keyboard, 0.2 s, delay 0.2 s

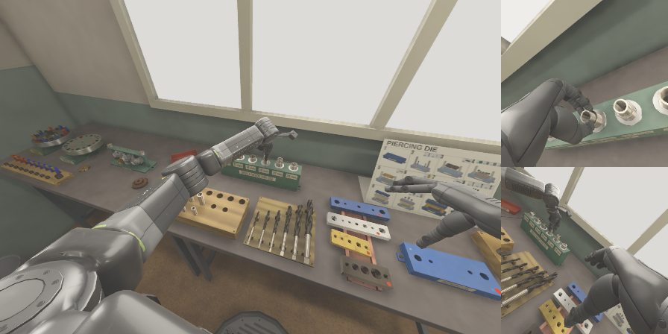R 337 313 206, -19 93 33, -13 -36 92, 96, tips 15 -12 123, 21 106 124, 4 106 125, -13 107 122, -28 104 102. L 73 479 628, 0 100 1, -6 1 -100, 16, tips 14 -30 124, 25 -61 126, 6 -61 125, -10 -43 56, -22 -42 51. Base. Head 21 41. Camera 627, 0 65 76, 100 0 0

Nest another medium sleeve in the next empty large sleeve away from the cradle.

L> a3 r14 s2 z8 thumb 0 4 0 index 0 -4 0 middle 0 -4 0 ring 0 1 2
